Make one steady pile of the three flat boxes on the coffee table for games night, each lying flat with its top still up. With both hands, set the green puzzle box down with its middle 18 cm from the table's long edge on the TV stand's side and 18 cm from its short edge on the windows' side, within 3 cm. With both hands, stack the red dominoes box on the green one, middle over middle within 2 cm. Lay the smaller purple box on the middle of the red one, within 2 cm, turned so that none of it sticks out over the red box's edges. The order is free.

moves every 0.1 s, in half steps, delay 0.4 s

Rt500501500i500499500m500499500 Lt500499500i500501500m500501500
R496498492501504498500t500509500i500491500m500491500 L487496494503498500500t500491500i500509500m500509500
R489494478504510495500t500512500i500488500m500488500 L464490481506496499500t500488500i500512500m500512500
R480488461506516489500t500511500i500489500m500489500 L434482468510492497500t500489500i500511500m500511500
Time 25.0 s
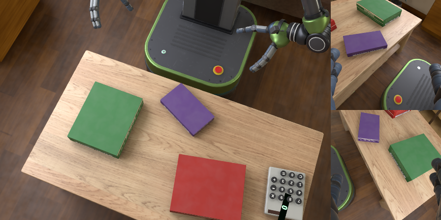C569 R451765438534568435430473434126t500425646i512574647m488574647e488680494 L566776409417553482474492596126t500575645i512426647m488426647e585680445

R474484446510522485500t500510499i500490499m500490499 L408476455514488498500t500489500i500511500m500511500
R467482435509526482500t500503500i500499500m500499500 L390472448517484498500t500489500i500511500m500511500
R465482431511528480500t500514501i500490501m500490501 L383468442520484498500t500489500i500511500m500511500
R464482430511530480500t500502500i500499500m500499500 L380468442520482498500t500489500i500511500m500511500
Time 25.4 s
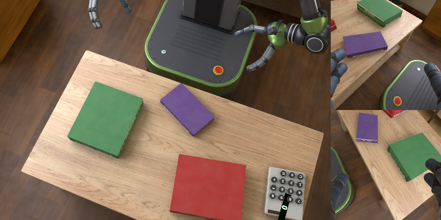C569 R450765435533568435426475437108t500437646i512562647m488562647e486680494 L561775406418554482472489595109t500564646i512438647m488438647e583680447

R467482430512530482500t500513500i500489500m500489500 L381466441518484499500t500489500i500511500m500511500
R468480431512530482500t500498499i500500499m500500499 L381466444518482499500t500489500i500511500m500511500
R467480430511530483500t500509500i500494500m500494500 L383466442518484499500t500494500i500505500m500505500
R467480430509530482500t500495499i500503499m500503499 L380466442518482499500t500491499i500507499m500507499
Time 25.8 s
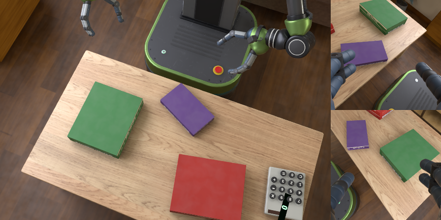C569 R443762423530569434414489450091t500447646i512554647m488554647e478680490 L540770396422559481463479590079t500549646i512452647m488452647e581680451

R467480430509530482500 L381466441518484499500t500497500i500504500m500504500
R467480430511530480500 L381466441518484499500t500495500i500504500m500504500
R465480431511528480500t500497500i500502500m500502500 L381468441518484499500t500484497i500513499m500513499
R467480430511528480500 L381468441518484499500t500498500i500501500m500501500
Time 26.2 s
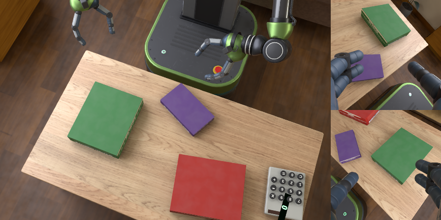C569 R438759412526571434407500464082t500452646i512550647m488550647e471680485 L523765387424562481455471585063t500540646i512460647m488460647e582680449

R467480430511530483500 L381468441518482499500t500503500i500499500m500499500
R467480430511530483500 L381466441520484498500t500508501
R467480430511530483500 L381466441518484497500
R467480433511528480500 L382466439518484497500
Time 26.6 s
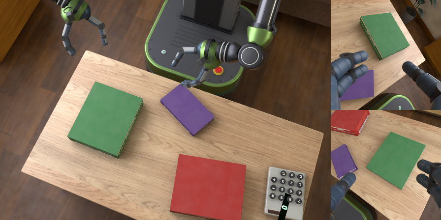C569 R431756399523572435403514482092t500445645i512554646m488554646e464678479 L500760376427566481446462576045t500531645i512468646m488468646e578680440

R467480433509528482500 L385468442518484497500
R472482439510526485500 L396470448517486498500
R476484447508524486500 L411474454514488498500
R483488463506516489500 L438480469510492500500
